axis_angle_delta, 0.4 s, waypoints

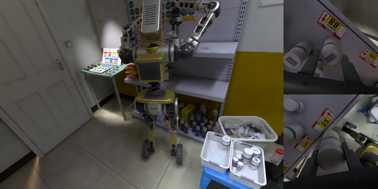R 339 -137 1235, 1 1 -100, -79 -61 -1, 51. L 549 147 1184, 0 0 -100, -11 99 0, 49. Base. Camera -897 -218 1448, 79 31 -53, 27 -95 -15

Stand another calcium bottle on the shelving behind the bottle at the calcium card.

right position: 0.9 0.0 6.6; rotation: -0.04 -0.13 0.99 44.0; gripper: 4.1
left position: -7.8 -0.4 3.4; rotation: -0.03 0.75 -0.66 0.4
base: -0.1 0.0 0.0
